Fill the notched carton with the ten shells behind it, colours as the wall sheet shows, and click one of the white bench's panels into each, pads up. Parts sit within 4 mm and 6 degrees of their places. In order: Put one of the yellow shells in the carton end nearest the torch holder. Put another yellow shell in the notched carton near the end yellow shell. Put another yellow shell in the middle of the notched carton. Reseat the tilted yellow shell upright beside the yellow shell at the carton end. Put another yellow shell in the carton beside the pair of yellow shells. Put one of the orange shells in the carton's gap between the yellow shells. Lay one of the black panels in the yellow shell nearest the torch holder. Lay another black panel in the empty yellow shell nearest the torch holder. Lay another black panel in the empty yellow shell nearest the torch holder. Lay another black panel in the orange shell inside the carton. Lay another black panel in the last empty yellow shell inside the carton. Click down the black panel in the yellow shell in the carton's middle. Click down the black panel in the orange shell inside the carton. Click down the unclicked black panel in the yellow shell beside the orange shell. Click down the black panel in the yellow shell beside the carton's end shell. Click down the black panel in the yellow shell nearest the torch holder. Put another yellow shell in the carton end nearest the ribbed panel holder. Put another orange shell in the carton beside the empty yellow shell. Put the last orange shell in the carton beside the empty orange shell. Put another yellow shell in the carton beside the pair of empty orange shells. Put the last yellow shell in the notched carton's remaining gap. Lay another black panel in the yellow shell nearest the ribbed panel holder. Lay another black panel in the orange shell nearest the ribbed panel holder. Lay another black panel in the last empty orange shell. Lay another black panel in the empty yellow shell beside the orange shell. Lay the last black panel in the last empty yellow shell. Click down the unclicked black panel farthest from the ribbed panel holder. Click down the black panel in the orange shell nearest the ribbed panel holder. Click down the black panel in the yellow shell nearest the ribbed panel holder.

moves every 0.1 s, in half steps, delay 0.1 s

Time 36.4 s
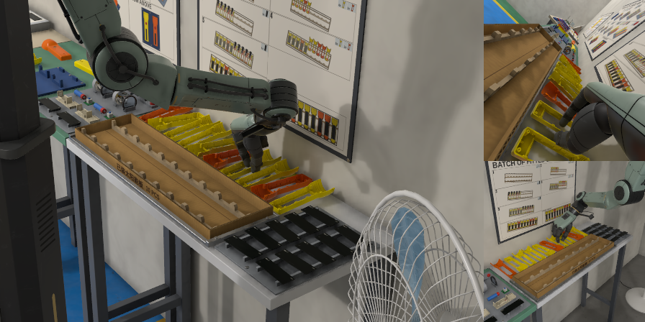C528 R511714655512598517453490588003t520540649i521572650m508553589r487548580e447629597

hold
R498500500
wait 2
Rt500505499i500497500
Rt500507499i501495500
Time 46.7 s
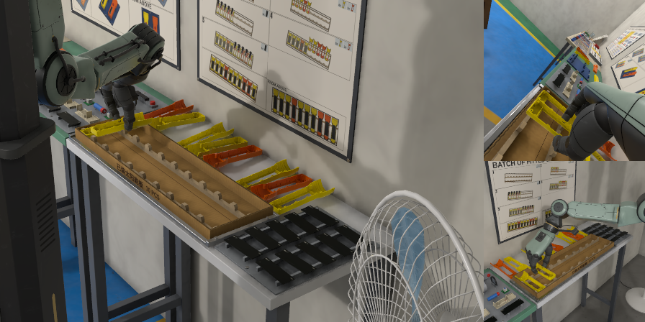C528 R434704691509599506440500580015t520533648i521581649m508554576r487552567e414635589

R500518502502500502500
R500536502504502502500
R500538502
R500528500
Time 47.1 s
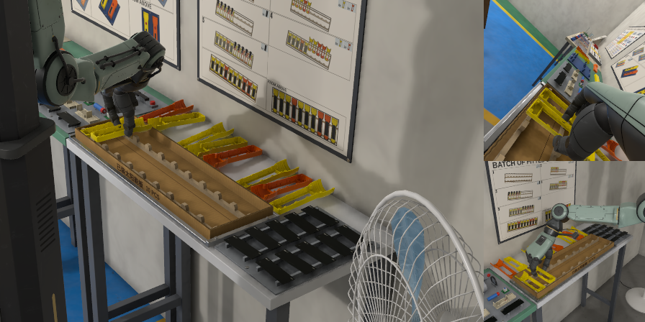C528 R434710691508599508441499580015t520533648i521581649m508554576r487552567e415635590

R500514500
R500504500
hold
hold
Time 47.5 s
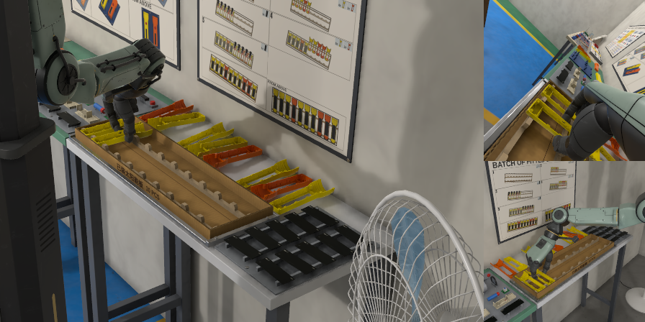C528 R434712691508599508441499580016t520533648i521581649m508554576r487552567e415635590

Rt500505499i500495499
R500502500t500501500i500499500
Rt500499500i500501500
R500500500
R500498500t500499500i500501500
hold
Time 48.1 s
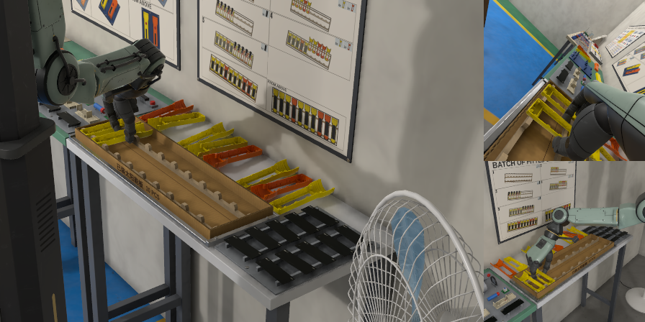C528 R434711691508599508441499580019t520530648i520583649m508554576r487552567e415635590

R500498500
R500492500
R500476500
R506460500
R536454504500498498500
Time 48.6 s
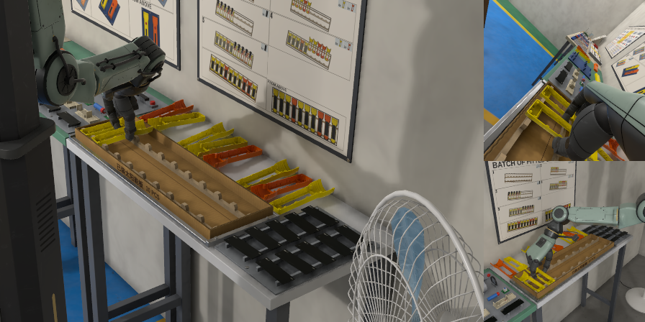C528 R435708691508599508441498580019t520530648i520584649m508554576r487552567e414635589

R571460507t501500499
R599476510502498496500
R617492510502496496500
R621498512502496496500t500498501m500499503r500499503
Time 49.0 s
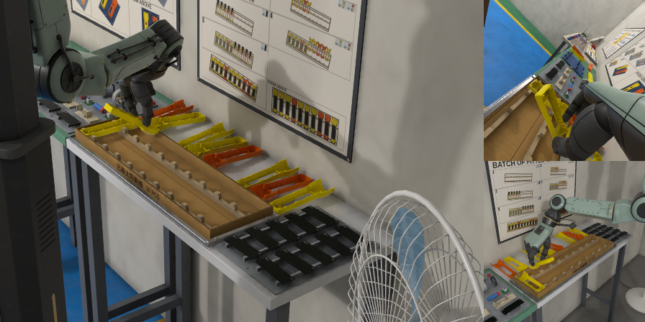C528 R451701692510599510439499579019t520530647i520584649m508554576r487552567e421634597

R619496512502496494500i500501500m500500507r500499506
R611498509502496494500t499497501m500500507r500499506
R601504508502498494500m500500507r500499506
R569514506i499501500m500499506r500498505
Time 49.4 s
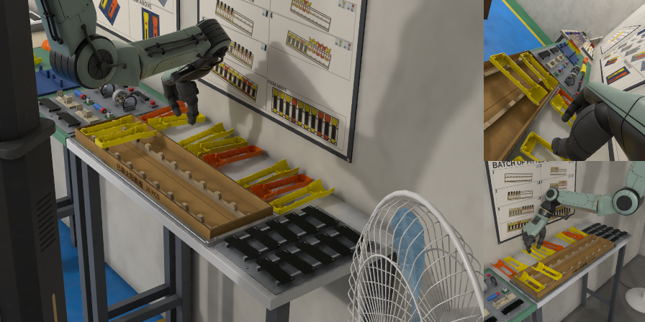C528 R477701695513598512437499577022t520528648i520585649m508553583r487551573e435631608

R536520504500500496500r500498505
R514514501
Rm499500502
Rr500500501
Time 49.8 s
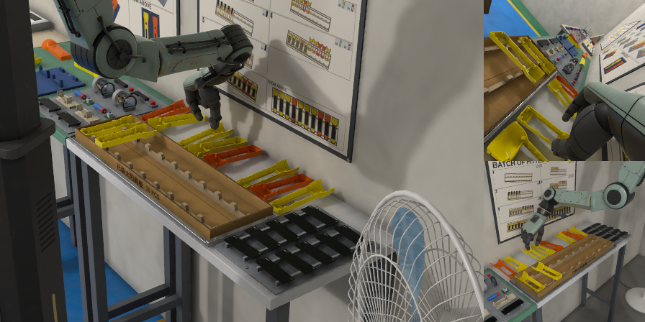C528 R485704695514598512436500577023t519527648i520586650m508552588r487549579e438629610

hold
R500504500
R498520500
R498538500500498500500
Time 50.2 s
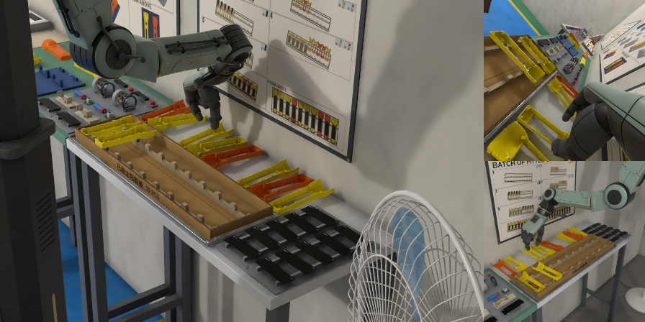C528 R484704695515598512437500577023t519527648i520586650m508552589r487549580e438629610

R498544500
R498538502
R498522500
hold
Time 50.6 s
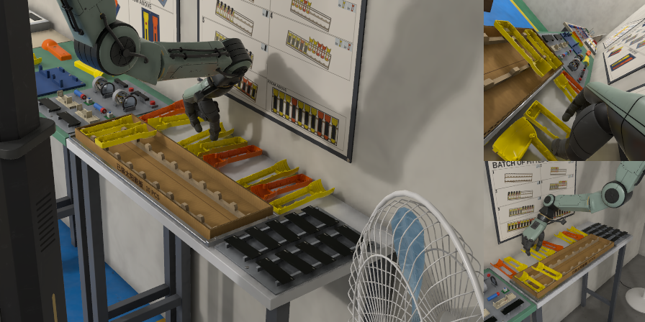C528 R484713696515598512436500577023t519527648i520586650m508552589r487549580e440628612

hold
hold
Rt500501500
Rt500504500i500497500
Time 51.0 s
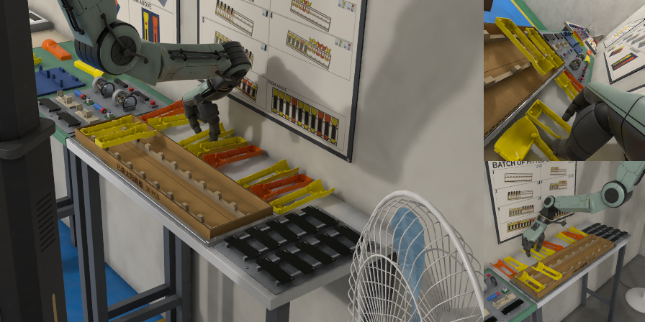C528 R484713695515598512436500577023t519527648i520586650m508552589r487549580e440628612

hold
R500500500t500504500i500497500
Rt500503500i500496500
Rt500499500i500501500
Rt500503499i500496499r500500499
Rt500508498i501492498m500500497r500500496
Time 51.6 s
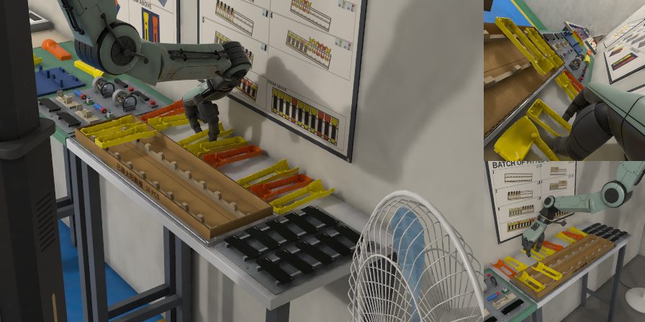C528 R484713695515598512436500577019t520530649i520584650m508552589r487549580e440628612

R500496500t501512498i502488498m500500496
R500480500t501511498r500500496
R498458498t501511498m500500496r500500497
R486440495t501512498i501489498m500500496r500500497
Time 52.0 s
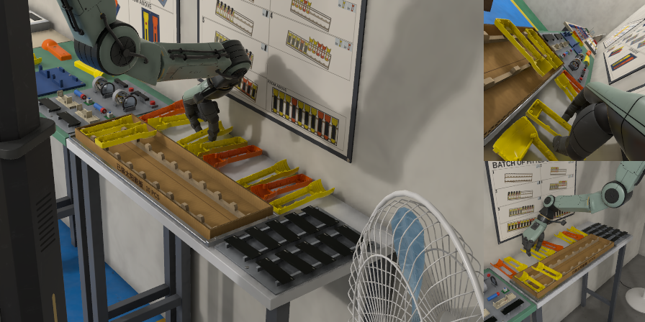C528 R484710695515598512436500577015t520533648i521582650m508552585r487549575e439629611

R467436488498502502500t501512497r500501497
R432458474496502504500i501488497m500500496r500501497
R403486464496504504500
R389500459496504506500m500500496r500501497
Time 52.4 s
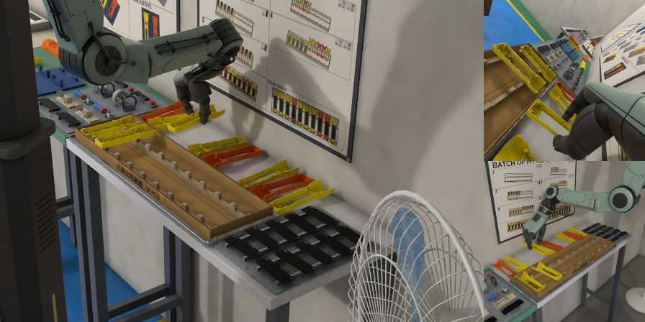C528 R473699691514598511437500578014t520533648i520581650m508552580r487550571e427633601

R387502457496504506500
R393506459496504506500m500501497r500501498
R407510464496502506500
R436518476496502504500
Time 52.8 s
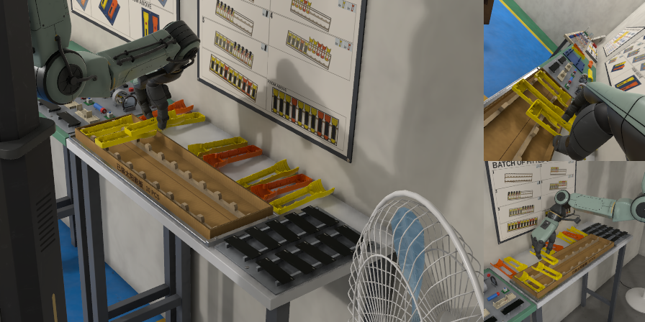C528 R450700682510599508440500580015t520533648i520581650m508553576r487551568e414635587

R465522488
R486516495
R498506498
hold
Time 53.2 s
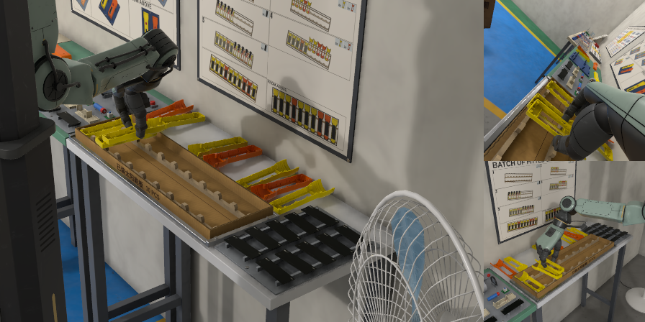C528 R443704680509599506440501580015t520533648i520581650m508553576r487551568e412635584

R500500500500500502500
hold
R500502500
R500518502502500502500
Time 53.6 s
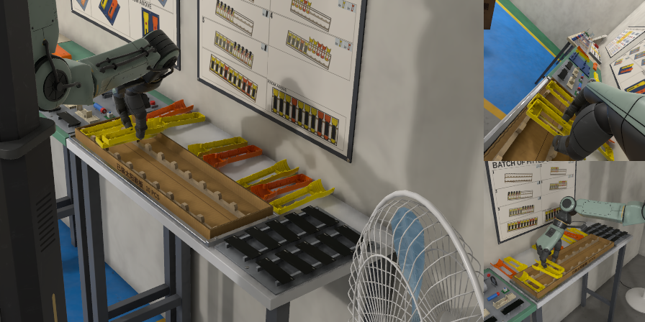C528 R443704680509599506440500580015t520533648i520581650m508553576r487551568e412635585

R500534502
R500540498500500502500
R498542498i501492498m500501500r500501499
R500522502t500507499i500495499
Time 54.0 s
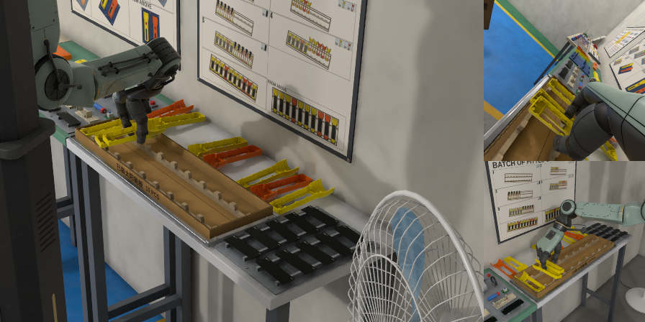C528 R443710680507599508440498580003t520541646i522572647m508553576r487551568e413635586

Rt500506499i500500501
hold
Rt500507498i500498500
Ri500497500
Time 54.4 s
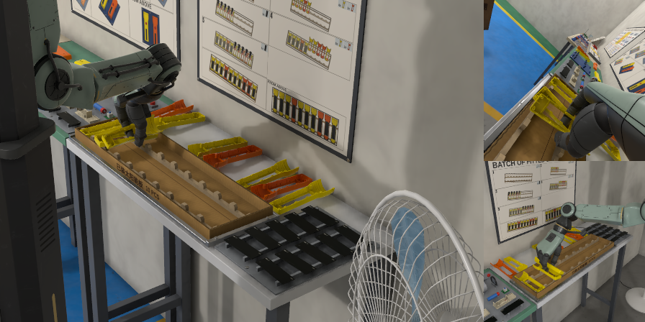C528 R443710680507599509440497580003t520541647i522571647m508554575r487552567e413635586

Rt501508498
R500506498
R500488498
R500468500t501508498i501496499
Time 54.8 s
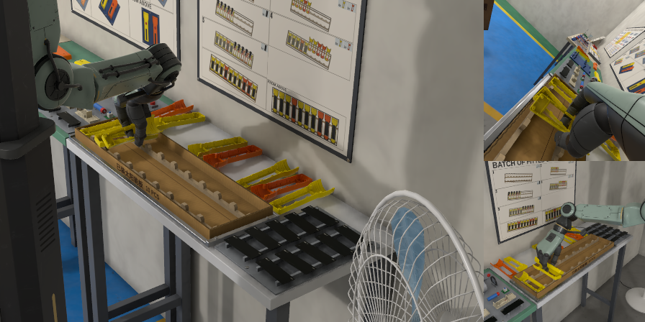C528 R443709680507599508440497580002t520541647i522571648m508554575r487552567e412635585

R500454500
R500458498i501494499
R500478498t499507498
R500494500
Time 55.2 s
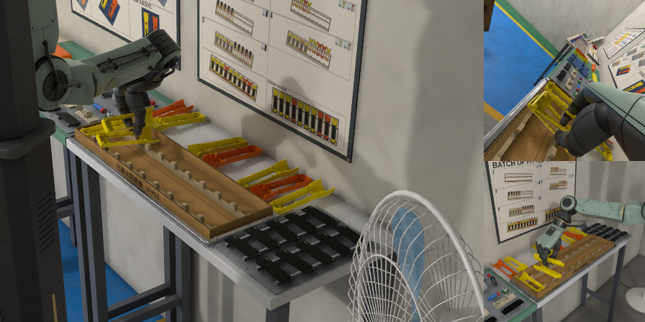C528 R443701680507599508440498580001t521542647i522570648m508554576r487552567e412635584

R500500502t500508498
Ri500495498
Rt500509498i500494498
hold
